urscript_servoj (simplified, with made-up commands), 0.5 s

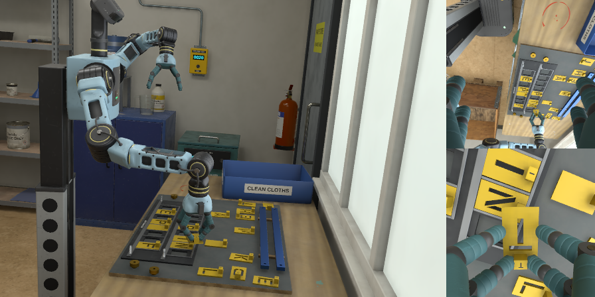R joints 13 52 -2 68 56 -90 -26, 421 -537 79, -1 10 -100, 99 17 1, 30, tips 19 -23 131, 19 23 131, -19 13 129, -19 -14 129. L joints 149 66 -114 132 -44 80 64, 302 139 445, -1 -34 -94, 100 0 -1, 112, tips 19 66 131, 19 -66 131, -19 -66 131, -19 66 131. Torso joints 845. Base. Camera 330 -1806 652, 12 97 -23, 99 -10 7
right: servoj([0.2296, 0.9142, -0.0265, 1.1913, 0.9811, -1.5782, -0.4557])
right: rq_move(186)
right: set_thumb([0.019, -0.023, 0.131])
right: set_index([0.019, 0.023, 0.131])
right: set_middle([-0.019, 0.013, 0.129])
right: set_ring([-0.019, -0.014, 0.129])
left: servoj([2.6033, 1.1462, -1.9916, 2.3112, -0.7615, 1.3925, 1.1137])
left: rq_move(0)
left: set_thumb([0.019, 0.066, 0.131])
left: set_index([0.019, -0.066, 0.131])
left: set_middle([-0.019, -0.066, 0.131])
left: set_ring([-0.019, 0.066, 0.131])
set_torso([0.845])
set_base([0.000, 0.000, 0.0000])

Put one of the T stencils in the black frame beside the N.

right: servoj([0.1691, 1.0305, -0.1472, 1.2555, 1.0714, -1.5514, -1.3636])
right: rq_move(187)
right: set_thumb([0.019, -0.022, 0.131])
right: set_index([0.019, 0.024, 0.131])
right: set_middle([-0.019, 0.001, 0.123])
right: set_ring([-0.019, -0.002, 0.123])
set_base([0.000, 0.000, 0.0002])
